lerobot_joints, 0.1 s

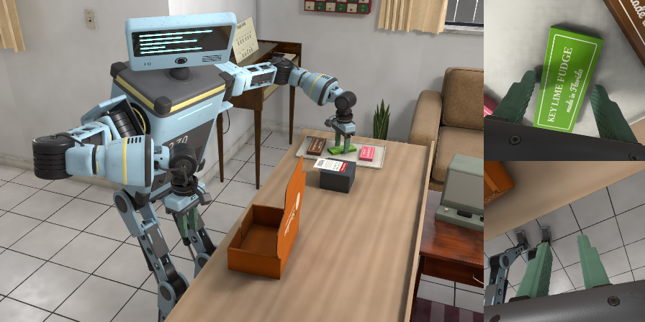R joints 145 66 -121 117 102 -84 43, 426 -343 171, 0 0 -100, 6 -100 0, 29. L joints 95 85 -89 84 90 -74 -125, 404 615 22, 0 0 -100, -83 56 0, 61. Torso joints 444. Base. Camera 1191 -1085 935, -54 70 -47, 79 61 -2
{"right_j1.pos": 145.2, "right_j2.pos": 66.0, "right_j3.pos": -120.7, "right_j4.pos": 116.5, "right_j5.pos": 101.5, "right_j6.pos": -84.1, "right_j7.pos": 42.7, "right_grip.pos": 26, "left_j1.pos": 95.2, "left_j2.pos": 85.0, "left_j3.pos": -88.7, "left_j4.pos": 84.3, "left_j5.pos": 89.9, "left_j6.pos": -74.0, "left_j7.pos": -124.6, "left_grip.pos": 55, "t1.pos": 444.3, "forward.pos": 0.0, "left.pos": 0.0, "turn_left.pos": 0.0}

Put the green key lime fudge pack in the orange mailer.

{"right_j1.pos": 145.2, "right_j2.pos": 66.0, "right_j3.pos": -120.7, "right_j4.pos": 116.6, "right_j5.pos": 101.5, "right_j6.pos": -84.1, "right_j7.pos": 42.7, "right_grip.pos": 26, "left_j1.pos": 95.2, "left_j2.pos": 85.0, "left_j3.pos": -88.7, "left_j4.pos": 84.3, "left_j5.pos": 89.9, "left_j6.pos": -74.0, "left_j7.pos": -124.6, "left_grip.pos": 53, "t1.pos": 444.3, "forward.pos": 0.0, "left.pos": -0.1, "turn_left.pos": 0.0}
